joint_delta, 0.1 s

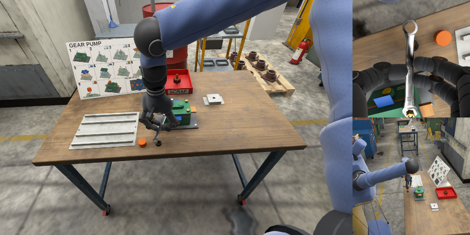R joints 115 26 -111 127 -69 11 128, 582 -48 87, 2 1 -100, 48 88 2, 6, tips 0 -17 159, 15 11 159, -15 12 159. Torso joints 648. Base. Head -12 45. Camera 136 -22 586, 69 -15 -71, -21 -98 0

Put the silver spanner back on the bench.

R505505495506505501460494t500505496i500500500m500499499 B500500500
